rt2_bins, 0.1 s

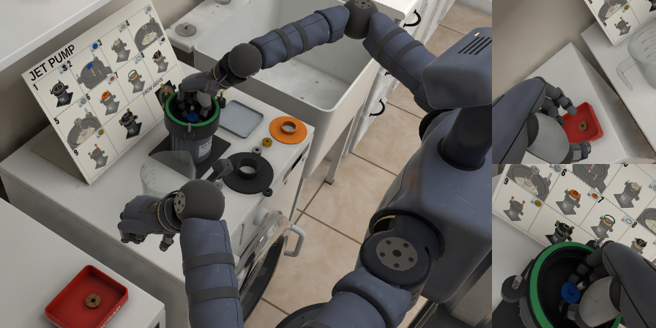R 621 -60 127, 0 12 -99, 100 0 0, 16, tips 15 24 124, 16 66 126, 7 45 63, -10 43 56, -22 41 51. L 462 322 216, 0 0 -100, -100 0 0, 25, tips 14 -19 125, 15 -74 125, 7 -43 74, -10 -40 66, -22 -39 60. Base. Camera 118 760 1059, 26 -61 -75, -86 -49 11

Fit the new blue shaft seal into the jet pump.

0 128 128 128 128 128 128 203 128 126 128 128 129 128 128 128 128 128 128 128 128 128 128 128 128 128 128 128 128 186 128 128 128 128 128 128 128 128 128 128 128 128 128 128 128 128 128 128
